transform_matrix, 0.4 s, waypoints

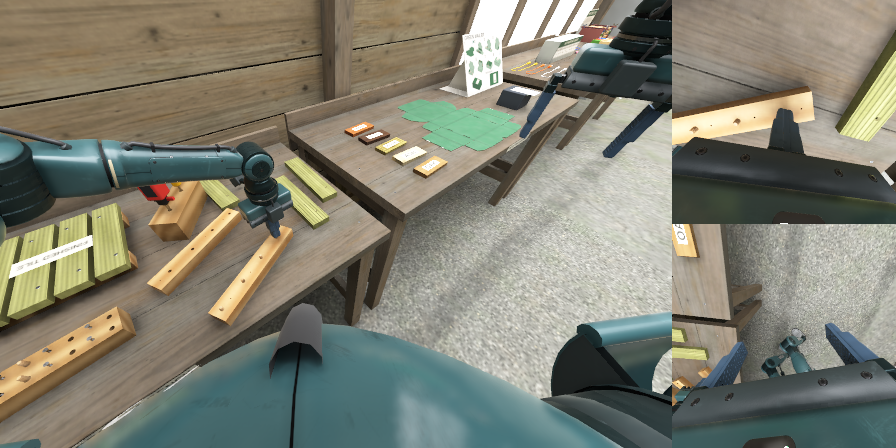R 420 -444 317, 1 1 -100, -64 -77 -1, 110. L 507 102 52, 0 0 -100, 59 -81 0, 0. Base. Camera 108 -10 498, 67 -8 -73, -12 -99 0
right matrix: 0.771 -0.637 0.008 0.420 -0.637 -0.771 0.008 -0.444 0.001 -0.011 -1.000 0.317; gripper: 0.110
left matrix: 0.811 0.586 0.002 0.507 0.586 -0.811 0.002 0.102 0.003 0.000 -1.000 0.052; gripper: 0.000
base: 0.000 0.000 0.000

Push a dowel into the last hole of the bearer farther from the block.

right matrix: 0.771 -0.637 0.008 0.421 -0.637 -0.771 0.008 -0.443 0.001 -0.011 -1.000 0.316
left matrix: 0.811 0.586 0.002 0.495 0.586 -0.811 0.002 0.124 0.003 0.000 -1.000 0.064; gripper: 0.020
